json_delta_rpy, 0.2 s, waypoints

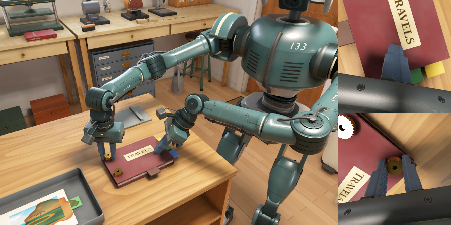R 607 -283 40, 0 0 -100, 61 -79 0, 23. L 481 -183 41, 42 -40 -82, -69 -72 0, 0. Base. Camera 956 269 617, -63 -54 -55, -66 75 1

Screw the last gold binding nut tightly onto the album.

{"right": {"position": {"x": -0.4, "y": -0.6, "z": 0.4}, "grip": 0.11}, "left": {"position": {"x": 0.4, "y": 1.0, "z": -3.0}, "rotation": {"roll": 0.4, "pitch": 0.6, "yaw": 0.4}}, "base": {"forward": 0.0, "left": 0.2, "turn_left": 0.0}}
